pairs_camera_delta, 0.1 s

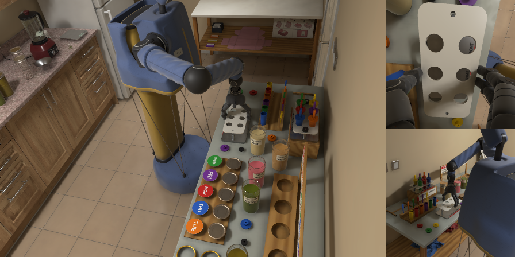R 261 -72 1965, 10 73 67, -96 -11 27, 119, tips 0 -74 177, 15 67 179, -15 67 178. Base. Camera 1397, -11 -73 -68

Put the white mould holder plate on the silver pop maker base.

position x=+1 y=+3 z=+4 grip=-15 thumb thumb_x=+0 thumb_y=+28 thumb_z=+1 index index_x=+0 index_y=-23 index_z=+0 middle middle_x=+0 middle_y=-20 middle_z=+0
